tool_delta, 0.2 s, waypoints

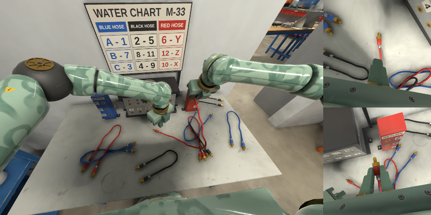R 155 350 385, -7 90 42, 99 2 13, 14. L -6 461 297, -1 100 1, 74 0 67, 0. Base. Camera 580, 0 75 67, 100 0 0

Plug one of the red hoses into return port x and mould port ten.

R500502501500501500486 L502499504500500499501 B500500500
